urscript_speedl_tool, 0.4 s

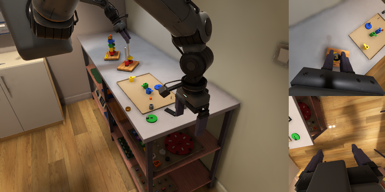R 128 427 474, 0 100 0, 43 0 -90, 94. L -134 469 1422, 52 83 -18, -33 0 -94, 23. Base. Camera 686, -2 57 82, 100 3 0

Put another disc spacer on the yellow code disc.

speedl(in_tool([0.000, 0.000, 0.000, 0.00, 0.00, 0.00]), a=5) # right
rq_move(0) # right
speedl(in_tool([-0.011, 0.007, 0.035, 0.11, -0.28, 0.08]), a=5) # left
rq_move(255) # left
set_base([0.000, 0.000, 0.000])
